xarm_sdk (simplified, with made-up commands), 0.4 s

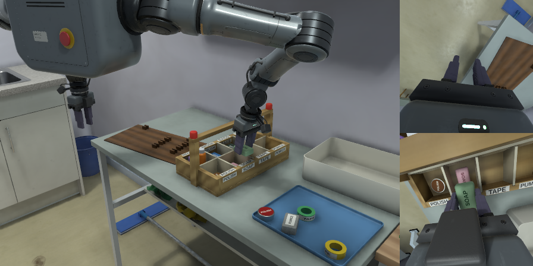R 356 -323 122, 8 19 -98, 93 -37 1, 41. L 234 310 147, -1 0 -100, 100 -2 -1, 34. Base. Camera -674 -751 666, 79 46 -40, 49 -87 -3
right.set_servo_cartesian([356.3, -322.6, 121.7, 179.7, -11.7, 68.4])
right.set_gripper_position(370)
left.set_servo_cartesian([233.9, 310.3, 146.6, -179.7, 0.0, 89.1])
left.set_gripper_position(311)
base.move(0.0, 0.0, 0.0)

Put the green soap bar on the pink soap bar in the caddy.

right.set_servo_cartesian([361.7, -294.1, 100.5, 179.9, -12.1, 70.9])
right.set_gripper_position(308)
left.set_servo_cartesian([233.7, 310.3, 146.7, -179.7, 0.0, 89.1])
base.move(-0.1, 0.1, 0.0)
